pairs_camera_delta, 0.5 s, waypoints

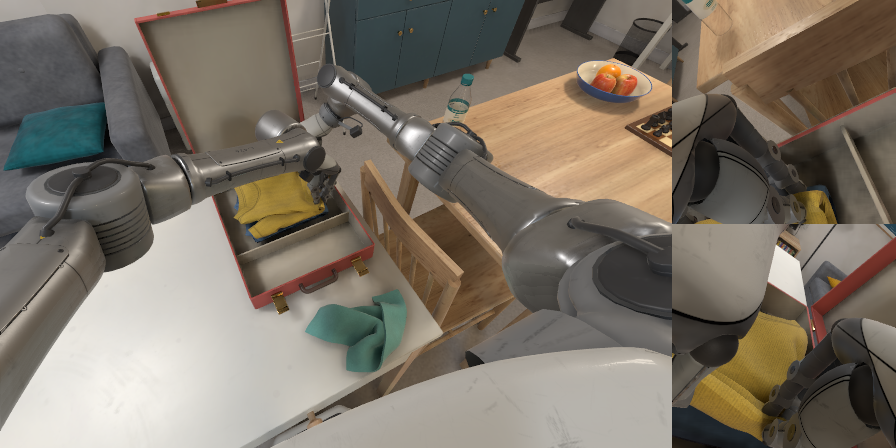R -92 -158 888, -15 62 77, -96 9 -26, 1, tips 17 39 135, 25 56 136, 7 58 137, -11 52 131. L -37 -68 824, -12 67 73, -78 39 -49, 1, tips 16 -38 136, 25 -54 136, 8 -56 136, -11 -52 132. Base. Head -24 53. Camera 682, 0 -59 -80

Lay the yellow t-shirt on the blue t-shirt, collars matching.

R: position x=+3 y=+1 z=+3 rotation rx=+0.2 ry=+0.2 rz=-0.1 grip=-1 thumb thumb_x=+2 thumb_y=+23 thumb_z=-9 index index_x=-3 index_y=-14 index_z=-6 middle middle_x=-1 middle_y=-9 middle_z=-4 ring ring_x=+0 ring_y=+0 ring_z=+0 | L: position x=+2 y=+1 z=+3 rotation rx=+0.2 ry=-0.1 rz=+0.0 grip=-1 thumb thumb_x=+3 thumb_y=-28 thumb_z=-11 index index_x=-3 index_y=+15 index_z=-7 middle middle_x=-2 middle_y=+7 middle_z=-3 ring ring_x=+0 ring_y=+1 ring_z=-1 | base forward=+0 left=+0 turn_left=+0.0
